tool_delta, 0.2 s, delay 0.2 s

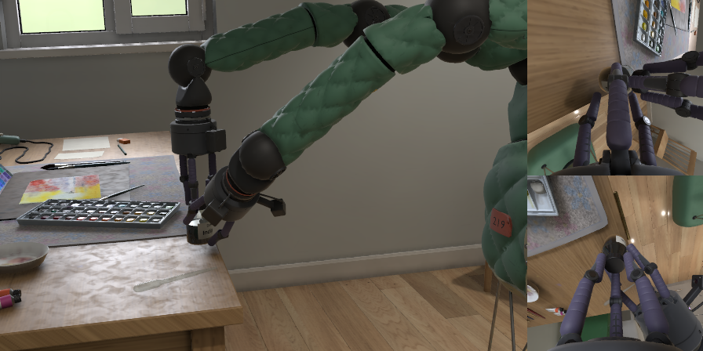R -131 339 1221, 0 100 0, 92 0 39, 31. L -118 380 1202, -46 64 62, -39 -77 51, 54. Camera 420, -1 24 97, 100 3 0

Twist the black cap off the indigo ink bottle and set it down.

R500499499500500416470 L499500499500500501460
